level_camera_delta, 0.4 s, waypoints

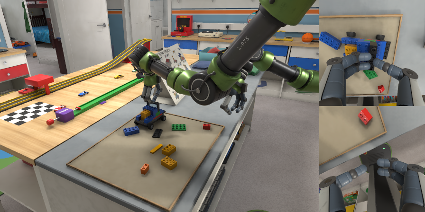R 277 415 828, 0 100 0, 77 0 64, 21, tips 0 -19 130, 12 18 131, -12 18 131. L -41 427 991, -1 100 2, 60 -1 80, 3, tips 0 11 130, 12 -10 131, -12 -10 131. Base. Camera 533, -1 41 91, 100 3 0

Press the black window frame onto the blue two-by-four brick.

R500500500500500500501t500500500i500501501m500500500 L500503500506500496497t500496498i500503498m500503498 B500500500
